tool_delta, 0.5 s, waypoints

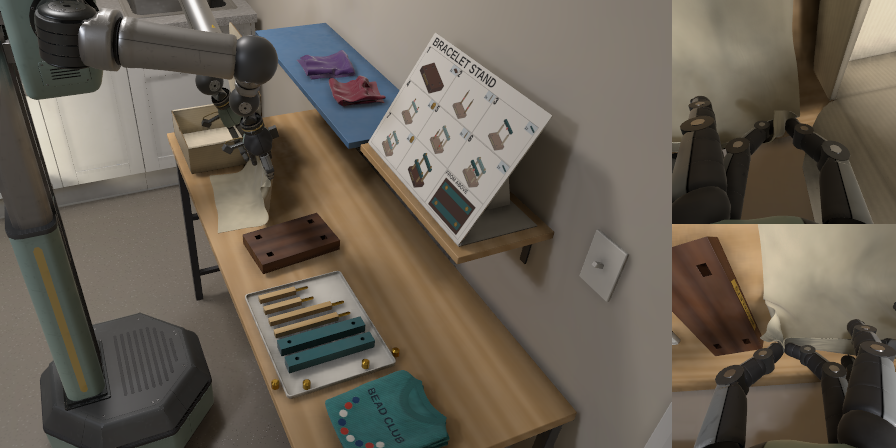R -154 956 1454, 23 97 9, -36 0 93, 0, tips 0 -10 144, 23 77 145, 0 8 146, -23 77 145. L -228 960 1658, 41 88 26, -19 -19 96, 0, tips 0 10 146, 23 -87 142, 0 -8 148, -23 -87 142. Base. Camera 1113, 2 61 79, 100 -3 0

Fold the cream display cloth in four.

R515500537500496506500t500507497i500501500m500491496r500501500 L507494541499490494500t500480490i500498498m500528484r500498498 B500500500
